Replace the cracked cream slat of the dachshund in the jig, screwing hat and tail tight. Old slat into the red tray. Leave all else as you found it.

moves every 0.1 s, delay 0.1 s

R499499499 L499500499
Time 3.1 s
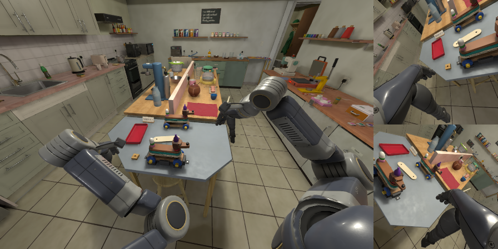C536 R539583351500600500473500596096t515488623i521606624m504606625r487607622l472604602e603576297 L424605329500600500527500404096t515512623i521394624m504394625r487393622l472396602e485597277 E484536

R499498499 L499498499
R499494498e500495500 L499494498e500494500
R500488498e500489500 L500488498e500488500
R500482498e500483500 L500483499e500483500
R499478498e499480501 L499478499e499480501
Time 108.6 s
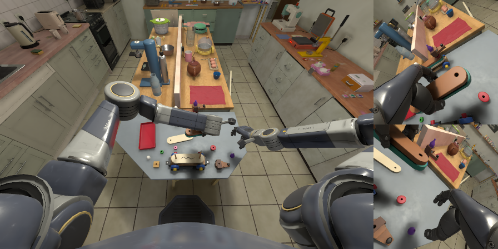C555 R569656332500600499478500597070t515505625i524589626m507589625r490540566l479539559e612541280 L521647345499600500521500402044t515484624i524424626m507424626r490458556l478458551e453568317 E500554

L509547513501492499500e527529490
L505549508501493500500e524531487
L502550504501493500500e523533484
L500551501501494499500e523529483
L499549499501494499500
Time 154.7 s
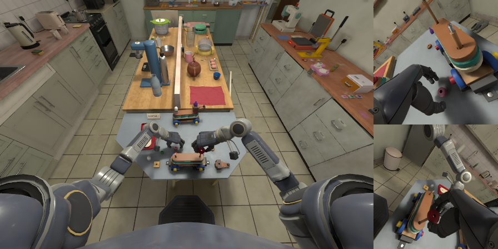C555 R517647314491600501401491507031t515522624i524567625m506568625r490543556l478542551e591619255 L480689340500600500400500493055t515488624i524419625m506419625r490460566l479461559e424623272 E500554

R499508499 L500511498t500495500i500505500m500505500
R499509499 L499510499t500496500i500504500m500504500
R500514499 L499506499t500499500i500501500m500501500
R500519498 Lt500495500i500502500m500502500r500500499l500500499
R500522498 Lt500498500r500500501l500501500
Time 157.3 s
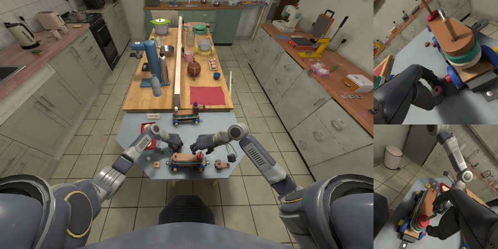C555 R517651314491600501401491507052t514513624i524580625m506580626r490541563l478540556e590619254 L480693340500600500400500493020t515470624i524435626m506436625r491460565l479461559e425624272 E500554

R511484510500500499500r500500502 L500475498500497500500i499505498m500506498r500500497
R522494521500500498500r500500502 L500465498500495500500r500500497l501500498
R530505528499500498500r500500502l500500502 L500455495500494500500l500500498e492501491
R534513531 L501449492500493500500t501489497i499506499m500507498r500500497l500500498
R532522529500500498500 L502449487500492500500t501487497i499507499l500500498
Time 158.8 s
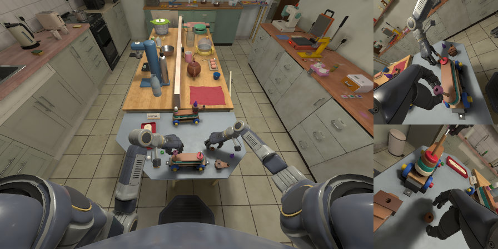C555 R542689337499600499400499507052t514513624i524580625m506580626r490541566l479539560e588616269 L483653315500600500407500464019t515470624i524436625m507436625r490458556l478458551e442632239 E500554

hold
hold
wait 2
L499500499
hold
R499499499
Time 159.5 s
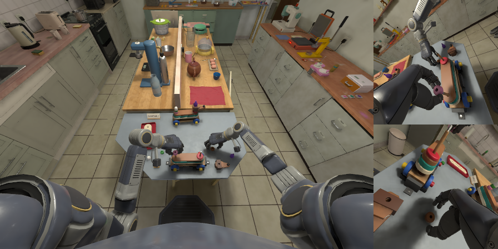C555 R542689337499600499400499507052t514513624i524580625m506580626r490541566l479539560e588616269 L483654315500600500407500464019t515470624i524436625m507436625r490457556l478458551e442632240 E500554

hold
R499499499
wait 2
R499504499t501502500i500499500m500499500 L498502499
R500509499501500500500t501506500i500497500m500497499r500500499l500500499 L497505499
R500511499t500503500m500496500l500501500 L498508498
R500510499t500503500m500498500 L499509498
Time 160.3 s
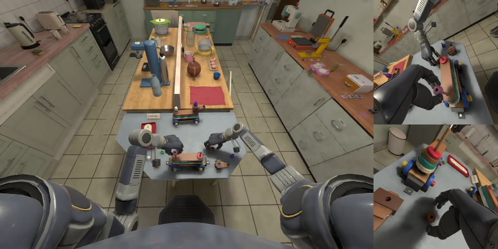C555 R542691338499600500400499507047t515517624i524578625m506579625r490540566l479539559e586617269 L482655315500600500407500464019t515470624i524436625m507436625r490457556l478458551e445632238 E500554

R499506499t500508499i500495500m500495500r500500498l500500498 L500512499
Rt500501500i500499500m500499500r500500501l500499500 L500515499
Rt500506499i500496499m500496499r500500499l500500499 L499517499
Rt500497500i500501500m501500500r500500501l501500501 L499517499
L500513498
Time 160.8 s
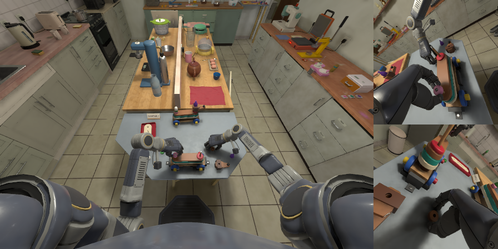C555 R542694338499600500400499507037t515522624i524574625m506574625r490540565l478539559e586617269 L482663315500600500407500464019t515470624i524436625m507436625r490457556l478458551e450632235 E500554

Ri500501501 L500508499
Rm500501500 L499504499
hold
hold
Rt500504500i500494499m500496500 Lt501489497i500504499m499506498
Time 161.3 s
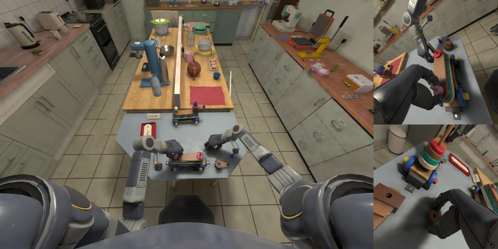C555 R542694338499600500400499507041t515519624i524575626m507575625r490540566l479539559e586617269 L482666315500600500407500464019t515470624i524436625m507437625r490457556l478458551e452631234 E500554

Rm500495500 L500500499500499500500t500496499i500502500m500502499
Rt500504500i500494499 Lt500501500i500499500m500499500
Rt500503500i500496500m500495500 L499499499500500500500t500502500i499498500m501498500
Rt500503500m500495500 L499495499t500503500i500496500m500497500
Rt500503500i500497500m500495500 L500489499t500504500i500496500m500496500
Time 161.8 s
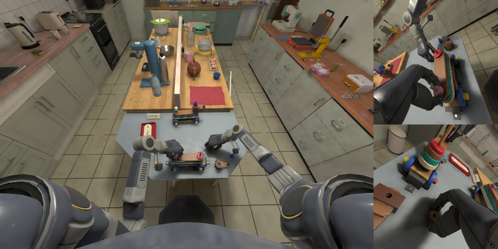C555 R542694338499600500400499507030t515524624i524567625m507569625r490540566l479539559e586617269 L482666315499600500407500463023t515472625i524434625m507435625r490457556l478458551e451631234 E500554

Rt500503500i500496500m500495500 L500482498t500511500i500488500m500488500r500502504l500502504
Rt500503500m500495500 L499477499t500510500i500491500m500489500r500501504l500501503
Rt500499500i500496500m499500500 L496476501i500493500r500502507l501502506
R499498499i500496500 L491479505r500500504l501500503
R499494499t500502500i500501500m500498499 L480489513r500500503l500500503
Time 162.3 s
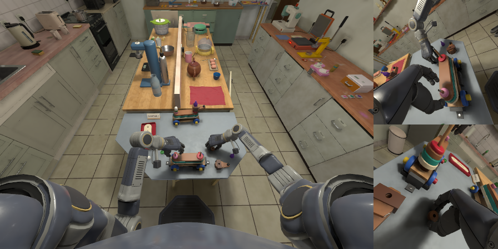C555 R542694338499600500400499507025t515524624i524563625m506565626r490540566l479539559e586617269 L481655315499600500407500463046t515483625i524423625m507422625r490459562l478460556e442632240 E500554

R500487499t501509499i499499500m500495499r500500499l500500499 L468501521r500500502l500500502e463496522
R500475499t501513498i499497499m500493498r500500497l500500497 L462512525500500499500r500500502
R499463499t500510498m500495499 L463519525
R497453497t500510498m500494498r500500497l501500497e515491497 L470528521r500501501l501500501
R496448495i499495498r500500497l501501498e516489499 L476537516r500501501
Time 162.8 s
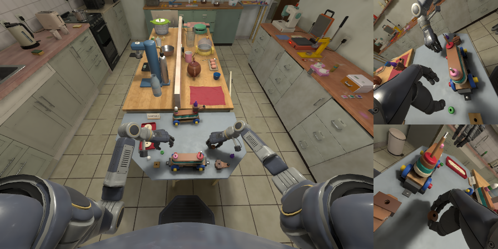C555 R542681337499600500400499507023t515526624i524563625m506564626r490540563l479539557e591615267 L465660328500600500407500464047t515484625i524422625m507422625r490459565l478460558e427630249 E500554

R493448492t501511497m500493497l501501498e513491499 L483543511
R489449488t501513497i499494498m500492497r500500497l500500498e510493499 L489546506r500500501l500501501
R482453482t501514496l500500498e508495498 L494542503
R475459476r500501497l500500498e504497498 L497535501
R469468471l500501498e500501497 L499524500
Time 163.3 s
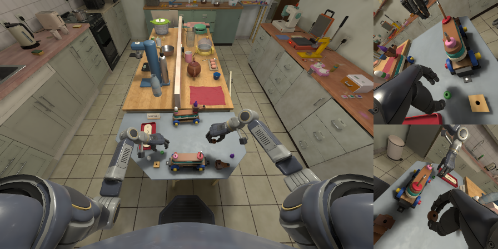C555 R535653331499600501400499507022t515526624i523563625m507564625r490540559l479540553e596612265 L458683333500600500407500464047t515484625i524422625m507422625r490460566l479461560e426629250 E500554

R466477467r500501498 L499514499
R467485468
R471492472m499492497r499501499l500501499
R480500481 L501500499
R490505490
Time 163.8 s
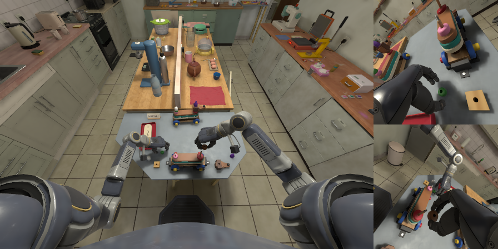C555 R518644316499600501400499507022t515526624i523563625m506564625r490542557l478541551e593615262 L457689333500600500407500464047t515484625i524422625m507422625r490460566l479461560e426630251 E500554

R496505496r500501499
L500499499
hold
hold
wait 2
R501500499
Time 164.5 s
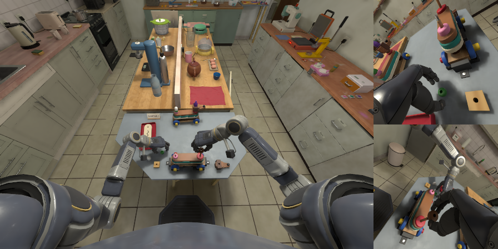C555 R516646315499600500400499507022t515526624i523563625m506564625r490543556l478542551e593616261 L458689333500600500407500464047t515484625i524422625m507422625r490460566l479461560e426630251 E500554

hold
hold
hold
R500503499 L500504499t500498500m500501500
R500506499 L500509498t500494499i500503500m500503499r500500499l500499499
R500507498 L500511498t500497500m500504500r499500500l500499500
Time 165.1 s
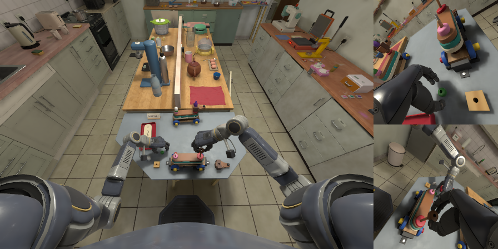C555 R517647315499600500400499507022t515526624i523563625m506564625r490543556l478542551e592616260 L457691333500600500407500463046t515483625i524422625m507422625r490460566l479461560e426630251 E500554

R501508498 L500509499t500497500i500502500m500502500r500500499
R501512499 L500505499t500492499i499504499m500504499r500500498l501500498
R500516499500500501500 Lt500499500i500501500m500501500r501500500l501501500
R500519499500500502500 L500500499t500495499i500504500m500504500r500500499l500500499
R501521499500500502500e497504490 Lt500503501i500500501m500500501r500500501l500500501
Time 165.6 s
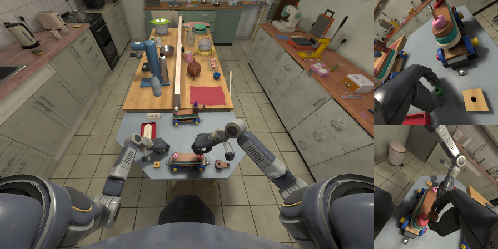C555 R517654314498600500400498507022t515526624i523563625m506564625r490543556l478542551e591619256 L458694333500600500407500464035t515476624i523427625m507427625r490460565l479461559e427630251 E500554

R501521499500500502500e498503492
R500518499 Lr500500501
R500512499501500501500
R500507499
R500503499
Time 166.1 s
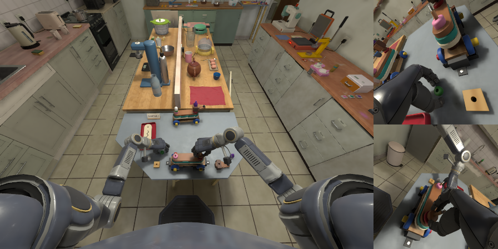C555 R517663314495600501400495507022t515526624i523563625m506564625r490543556l478542551e589620253 L458694333500600500407500464037t515479625i523427626m507427625r490460566l479461559e426630251 E500554

hold
hold
Rt500507498i500497499m500496498 Lt500494500i500506500m500505500
Rt500499500i500499500m500499500
Rt500499500i500502500m500502500 Lt500494500i500506500m500506500
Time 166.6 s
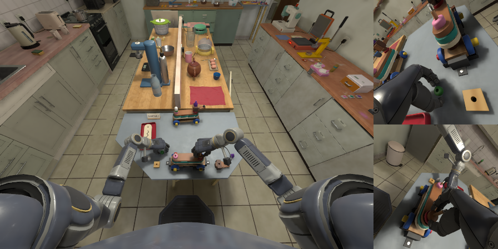C555 R517664315495600501400495507023t515525624i524563625m506564625r490543556l478542551e589620253 L458694333500600500407500464029t515475625i523431626m507431626r490460566l479461559e426630251 E500554

R500499499t500498500i500503500m500503500 Lt500494500i500506500m500506500
R500494499t500497500i500504500m500504500 Lt500495500i500506500m500505500
R500488499t500492500i500509500m500510500r500499502l500499501 Lt500495500i500507500m500506500
R500480499t500486500i500516500m500516500r500497503l501497503 Lt500500499i500502499m500506499
R500475499t500489500i500514500r500498506l501498505 Lt500495499i500504499m500502499
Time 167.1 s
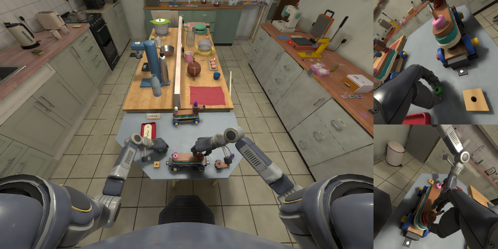C555 R517659315495600501400495507042t515517624i524574625m506575626r490541558l478540552e590620254 L458694333500600500407500464019t515472625i524437626m507438626r490460566l479461559e426630251 E500554

R500473498i500509500r500499504 Lt501488497i499505498m499502498r500500499l500500499
R501472498r500500503l500500502 L500499499t501483495i499507498m499504498r500500497l501500497
R508472498r500500502l500500502 L500495499t501487496i499506498m500504498
R519475497500499499500r500500502l501499502 L500489499i499507498r500500497
R534483494r500500502l501500502 L500478499t501489497m500505498r500500497l500500498
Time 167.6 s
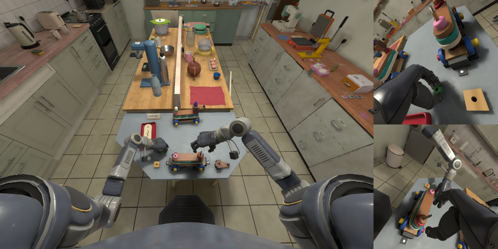C555 R521644314496600501400496507057t515510624i524583625m506583625r490540563l479539557e594616257 L458692333500600500407500464017t515469624i524437626m507437625r490460563l479461557e427630251 E500554

R546492491499499499500r500500502l500500502e517491478 L501469498l500500498
R549507491499498499500r500500502e514493473 L503460497r500500497l500500498
R544522492500498498500r500500502e508497473 L505454496t501488497i499508498r500500497l501499498
R533536494500498498500 L508453493t501487497m500506498l500499498
R522546496 L512455490t502486496r500499498l500499498
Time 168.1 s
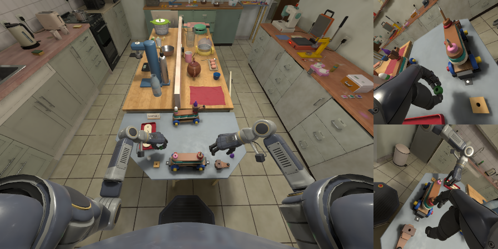C555 R544651310498600501400498504057t515510624i524583625m506583625r490540566l478539559e599614243 L460670331500600501407500463017t515469625i524438626m506438625r490460559l479460553e427630250 E500554

R512551497500498498500 L519459486t502484495i498509497m500507497l500499498
R506552498500498498500 L526464481499501500500
R503547499 L532473477r499499499l500499499
R502540499500499499500 L535481475
R500528499 L532489476
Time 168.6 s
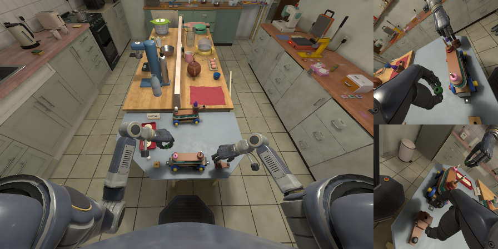C555 R548678309500600500400500501057t515510624i524583625m506583625r490540566l478539559e593618240 L474652321500600500407500464017t515469625i524438626m507438625r490459557l478458551e433631246 E500554

R499517498 L527496479m499506498r500499499
R499507499 L517503487
L508507493
hold
L499502499
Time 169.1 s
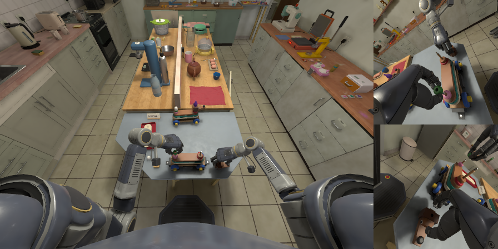C555 R548682310500600500400500501057t515510624i524583625m506583625r490540566l478539559e592619240 L483653315500600500407500464017t515469624i524438626m506438625r490458556l478458551e441632241 E500554

R500500499
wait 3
R499499499
hold
R499499500
hold
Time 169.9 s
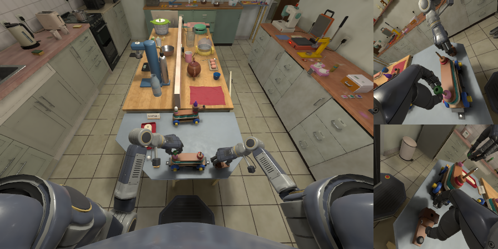C555 R548682310500600500400500501057t515510624i524583625m506583625r490540566l478539559e592619240 L483653315500600500407500464017t515469624i524438626m506438625r490458556l478458551e441632241 E500554

R499499499
hold
R500501499500499500500 L499501499
R500504499 L497504498
R499508499 L497507498
R499512499501499500500 L499509499
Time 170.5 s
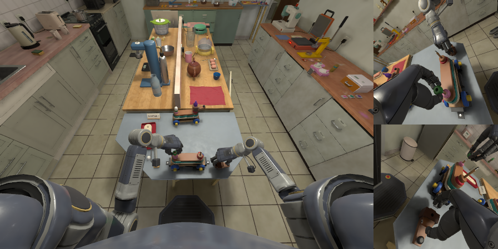C555 R548684310500600500400500500057t515510624i524583625m506583625r490540566l478539559e591620241 L482655315500600500407500464017t515469624i524438626m506438625r490458556l478458551e443632239 E500554

R499513499 L499511499
R499510499500499500500e500499504 L499513499
R499505499 L499513499
R500501499 L499510499
L499506499
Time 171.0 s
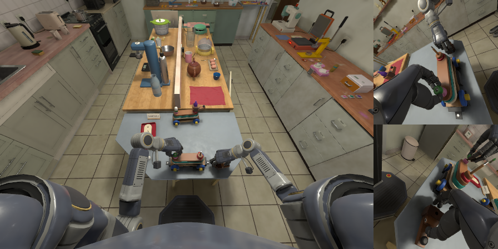C555 R548689310500600500400500498057t515510624i524583625m506583625r490540566l478539559e591620242 L482662315500600500407500464017t515469624i524437626m506438625r490458556l478458551e448632236 E500554

hold
hold
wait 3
L499500499
hold
Lt502485496i498510497r500499500
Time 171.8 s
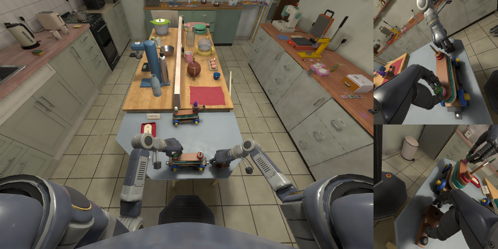C555 R548689310500600500400500499057t515510624i524583625m506583625r490540566l478539559e591620242 L482663315500600500407500464017t515469624i524437626m506438625r490458556l478458551e448632236 E500554

hold
hold
Rt500506500i500495500m501495500 Lt501492498i499505499m500503499
L498500499500499500500t500500499i501500500m500499500r500501500
Ri500495500m500495500 Lt500501500i500499500m500498500
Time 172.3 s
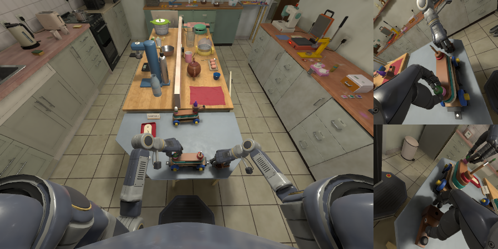C555 R548689310500600500400500499050t515514624i524579625m507579625r490540566l478539559e591620242 L482663315500600500407500464018t515470625i524436626m506437625r490457556l478458551e449632236 E500554

Rt500504500i500495500m500495500 L499499499500500500500t500503500i500498500m500497500
Rt500499500i500499500m500499500 L499495499t500504500i499497500m500497500
Rt500508499i500497500m500497499r500500499 L499489498t500507500i500492499m500493500r500501502l500501501
Rt501516498i499494499m500494498r500500497l501501498 L499482499t500512500i500487499m500488500r500503503l500501503
Rt501522496i499491498m500491497 L497477500501498500500i500490499r500501506l500501503
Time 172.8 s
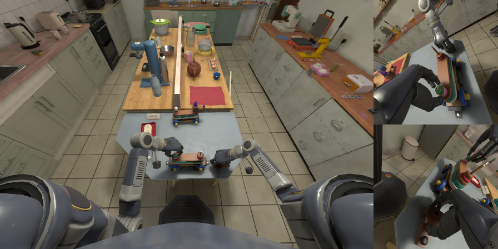C555 R548689310500600500400500499046t515516624i524577625m507577625r490540565l478539559e591620242 L482658315500600500407500464035t515477625i524428626m506429625r490459558l478459552e446632238 E500554

Rt501520497i499491499r500500497l501501497 L484477501500492500500l501502506
Rt501521496i499489498m499489497r500500497 L470481504500487499500r500500503
Ri499489499r500500497l500500498 L458488506500485499500r500500502l500500503
Rr500500497l500500498 L452494507500485500500r500500502l500500502
R499494499r500500497l500500498 L450499508500485501500r500500502
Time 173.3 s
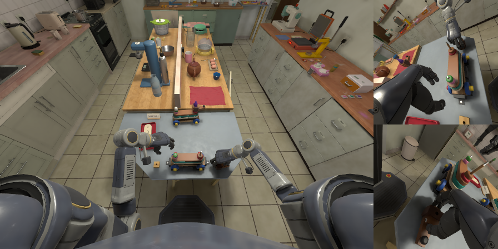C555 R548689310500600500400500499045t515517624i524576625m506577625r490540561l479540555e591620242 L465650318501600500417501444047t515484625i524422625m506422625r490460564l478461558e446632238 E500554

R499487499 L450504507500485501500r500500502
R500477499m500490498r500501497l500501498 L454513506500485500500r500500502
R500466499 L461521506500484500500
R500456499 L469530505500483501500e521499497
R499450499r500501499l500501499 L476538503500482501500
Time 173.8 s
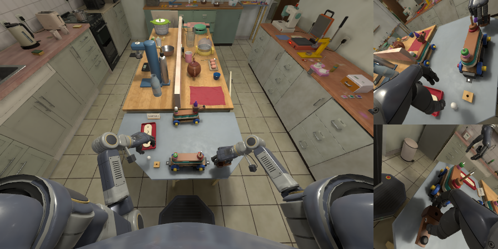C555 R548674310500600500400500499045t515517624i524576626m506577625r490541557l478541552e595617240 L442659322500600500438500422047t515484625i524422625m506422625r490460566l479461559e452632238 E500554

R498448499 L484543502500483500500
R496448500 L490546501500484500500
R492448500500501500500r499501499l500500499e513488514 L494543500501487501500
R487450501 L497535499501490501500
R478455502 L498524499500493501500
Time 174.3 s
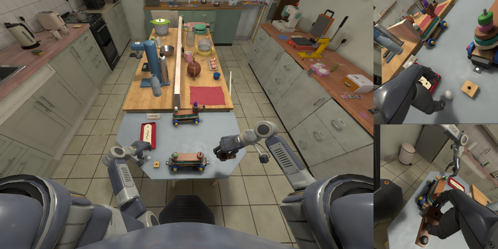C555 R545646310500600500400500499045t515517624i524576626m506577625r490542556l478542551e601612246 L436682323501600500462500408047t515484625i524422625m506422625r490460566l479461559e464629236 E500554

R468463504 L499515499500495501500
R458478505 L500507499
R452493506
R456505505500501500500e487502529
R465512504
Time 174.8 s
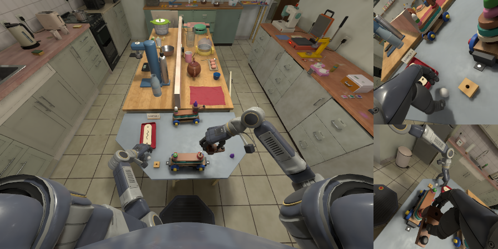C555 R523636313500600500400500500045t515517624i524576626m506577625r490542556l478542551e598611264 L436686323500600500466500406047t515484625i524422625m506422625r490460566l479461559e466629236 E500554

R479513502
R491511500 L500499499
R499507499
hold
hold
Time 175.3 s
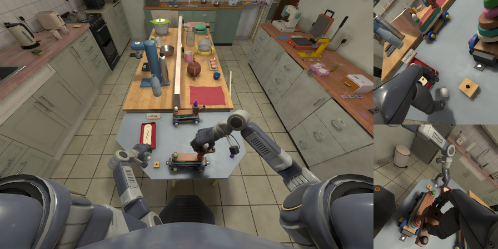C555 R518641314500600500400500500045t515517624i524576626m506577625r490542556l478542551e595612266 L436686323500600500466500406047t515484625i524422625m506422625r490460566l479461559e466629236 E500554

R499499499
R499499499500499500500 L499501499t500495500i500504500m500504500
R500500499500495500500 L500504499m500505500
R501502499500491500500 L500507499i500504500
R501505499500493500500 L501512499t500495499m500502499r500500499
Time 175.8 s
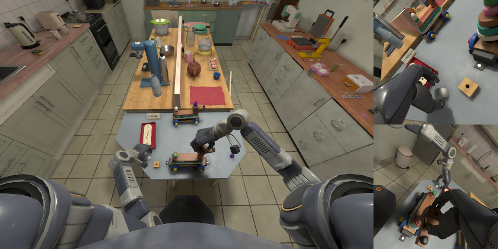C555 R518642314500600500400500493045t515517624i524576626m506577625r490542556l478542551e595612267 L436687323500600500466500406039t515480625i524426625m506427625r490460566l479461559e466629236 E500554

R500508499 L501517499500500499500t500499500m500501500r499500500e501500503
R499510498 L501515498t500494499i500502500m500503499r500500499e500500503
R499512498 L500510498t500501500i500501500m501500500r500500501
R499513499 Lm500499500
R499514499
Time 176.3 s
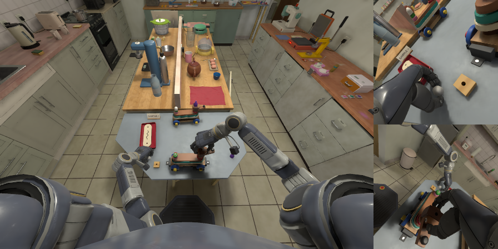C555 R518648314500600500400500491045t515517624i524576626m506576625r490542556l478542551e594613266 L437694323500600500465500406034t515477624i524428625m506428625r490460566l479461559e465629236 E500554

R499512499
R499509499
R499508499
R499507499
R499506499
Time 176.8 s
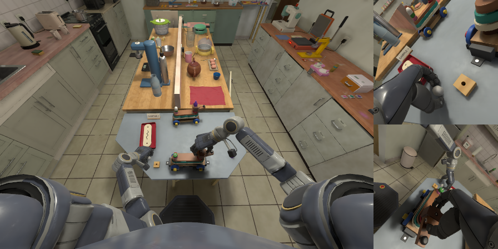C555 R518654314500600500400500491045t515517624i524576626m506576625r490542556l478542551e593615263 L437694323500600500466500406036t515478624i524428625m506427625r490460567l479461559e465629236 E500554

R499505499
R499503499
hold
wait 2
R500500499t500511499i499495499m500495499 Lt500496500i500504500m500504500
Rt500499500i500499500m500499500
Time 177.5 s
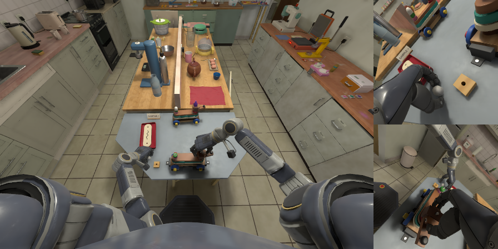C555 R518655314500600500400500491045t515517624i524576626m506576625r490542556l478542551e592615263 L437694323500600500466500406036t515478624i524428625m506427625r490460567l479461559e465629236 E500554

Rt500498500i500501500m500501500 Li500504500m500504500
R500498499t500498500i500503500m500503500 Lt500497500i500504500m500504500
R500494498t500498500i500504500m500504500 Lt500497500i500504500m500504500
R500488498t500496500i500505500m500505500r500499502l500499501 Li500504500m500504500
R500481499t500497500r500498506l501497503e505492509 Lt499497500i500504500m500504500
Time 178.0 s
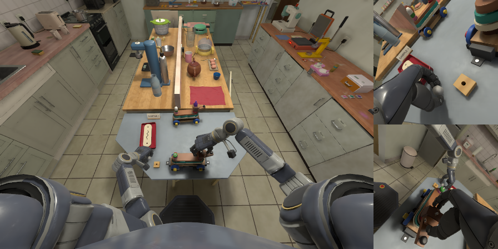C555 R518654314500600500400500491052t515513625i524580626m506580626r490542556l478542551e593615263 L437694323500600500466500406023t516473624i524435625m506434625r490460567l479461559e465629236 E500554

R502476500500497500500t500499500r500499505l501498505 Lt499497500i500504500m500504500
R516477503500492500500 Lt500496500i500504500m500504500
R527482505500488500500r500500502 Lt500501500i500499500m500505500
R520490503500491500500r500500502l500501503 L500500499t501496499i499501499m500501499r500500499e495501496
R507496500 Lt501490497i499504498m500502498r500500497l500500498e490502493
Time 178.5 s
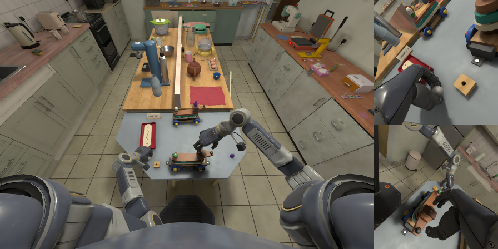C555 R525643316500600500402500479057t515511624i524583626m506583626r490541562l478539556e598609268 L437694323501600500466500406020t515473625i524437625m506439626r490460567l479461559e465629236 E500554

Rr500500502 Lt501486496i499506498m500503497l501500497e488502492
Rr500500502l500500501 Lt500490498i500505499m500503499r500500497e489502493
Rr500500502 Lm500504499r500500497l501499497e490502494
Rr500500502 Li499505499r500500497e490502495
Rl501500501 Lr500500497l500500498e491501495
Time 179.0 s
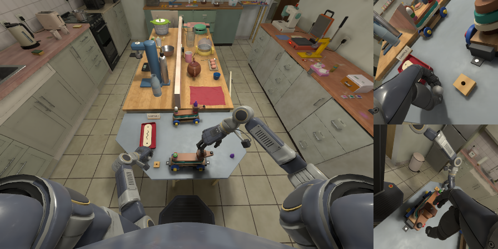C555 R526643316500600500403500477057t515511624i524583626m506583626r490541565l478540558e598609268 L437694323501600500466500406017t515470624i524438625m506438625r490460562l479460555e459630232 E500554

Lr500500497l500500498e491501496
Rl501499501 Lt501490497l500500498
Lm500505498r500499497l500499498e492500496
R505499500500498500500 L500499499i499506498
R524498504500492500500 L500494500t501490497l500499499
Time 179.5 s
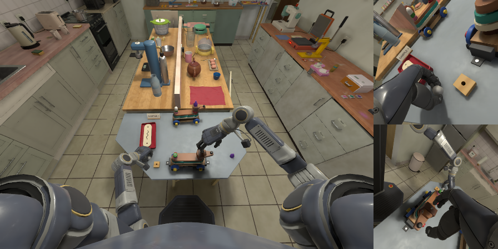C555 R526643316500600500403500477057t515511624i524583626m506583626r490541566l479539560e598608268 L437694323501600500465500406017t515470624i524438625m506438625r490460558l479460552e455630230 E500554

R542497508500487500500 L499487499500498500500t501489497r499499499l500499499
R551497510500484500500e516482503 L503477499500494500500
R552499510500484500500e515481505 L507469498500489500500r500499499l500499499
R549505509500484500500e511483506 L513465497500486500500e508495484
R545512508500483500500 L519464496500484500500t501488497m500506498r500498499
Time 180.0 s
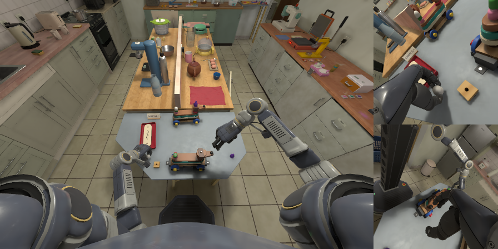C555 R550642320500600500412500453057t515511624i524583626m506583626r490541566l479539560e605600269 L439683322500600500477500403017t515470624i524438625m506438625r490459556l478458551e458629225 E500554

R539519507500482499500 L525466495500483500500t501487496i499507498
R532526506500481499500 L530468494500483500500
R525534504500481499500 L535471493500483500500
R519540503501482499500 L537474493500483500500
R513545502501482500500e488502516 L537476493500484500500
